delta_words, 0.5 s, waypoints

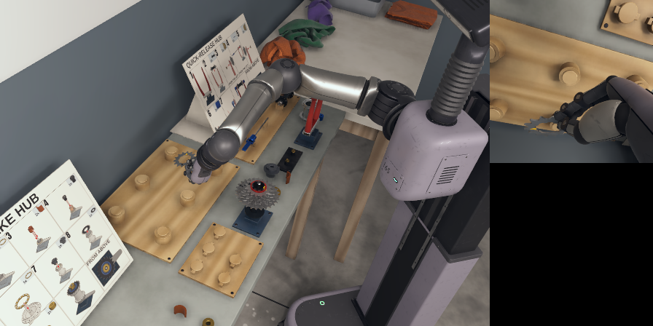R -57 851 958, -53 35 77, 4 92 -40, 0, tips 11 36 103, 20 41 105, 5 49 103, -8 36 47. Base. Camera 1816, 7 66 75, 99 -10 0

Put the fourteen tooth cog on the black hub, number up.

R right 33 up 13 near 14 tipnear 4 cw 24 tipleft 3t510527484i494484491m500490495r500499501 B500500500
